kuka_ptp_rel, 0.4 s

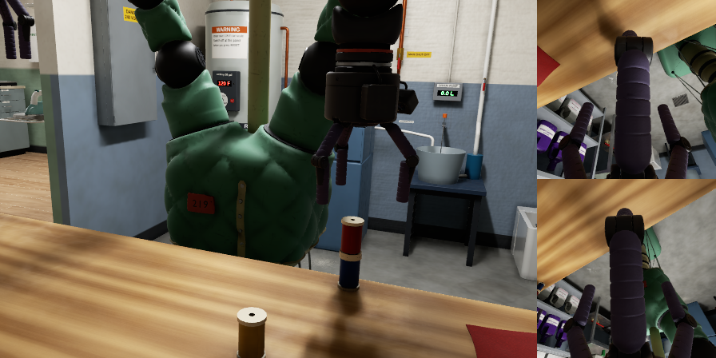R joints -10 16 13 85 -21 72 18, 530 -172 1173, 0 0 -100, 0 -100 0, 102. L joints 14 12 17 101 -27 48 3, 471 336 1021, 0 0 -100, 0 -100 0, 98. Torso joints 266. Camera 1004 427 1166, -91 -35 -23, -36 93 2

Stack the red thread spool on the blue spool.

R: PTP_REL {A1 0.01, A2 0.07, A3 -0.01, A4 -0.06, A5 0.01, A6 0.02, A7 -0.02}
R: GRIP(102.0)
L: PTP_REL {A1 -1.00, A2 -1.26, A3 -1.21, A4 -0.64, A5 1.00, A6 3.18, A7 -0.70}
L: GRIP(102.0)
